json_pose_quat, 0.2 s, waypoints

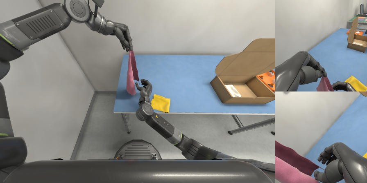R 490 -13 927, 82 54 -20, 55 -83 0, 27, tips 15 26 124, 21 68 125, 4 68 125, -12 68 121, -28 70 109. L 509 36 1150, -23 -48 -85, -81 57 -10, 0, tips 12 -55 121, 21 -44 123, 2 -53 127, -13 -47 122, -27 -49 110. Base. Head 0 52. Camera 84 1 1381, 59 0 -81, 0 -100 0
{"right": {"position": [0.490, -0.013, 0.927], "rotation": [0.182, -0.742, -0.224, -0.605], "gripper": 0.027, "thumb": [0.015, 0.026, 0.124], "index": [0.021, 0.068, 0.125], "middle": [0.004, 0.068, 0.125], "ring": [-0.012, 0.068, 0.121], "little": [-0.028, 0.070, 0.109]}, "left": {"position": [0.509, 0.036, 1.150], "rotation": [0.220, 0.430, -0.859, 0.170], "gripper": 0.000, "thumb": [0.012, -0.055, 0.121], "index": [0.021, -0.044, 0.123], "middle": [0.002, -0.053, 0.127], "ring": [-0.013, -0.047, 0.122], "little": [-0.027, -0.049, 0.110]}, "base": [0.000, 0.000, 0.000], "head": [-0.001, 0.901]}

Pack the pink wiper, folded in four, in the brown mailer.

{"right": {"position": [0.490, -0.012, 0.923], "gripper": 0.015, "thumb": [0.016, 0.038, 0.121], "index": [0.021, 0.061, 0.124], "middle": [0.004, 0.064, 0.125], "ring": [-0.012, 0.062, 0.121], "little": [-0.027, 0.064, 0.109]}, "left": {"thumb": [0.021, -0.088, 0.100], "index": [0.018, -0.025, 0.112], "middle": [0.005, -0.036, 0.118]}}
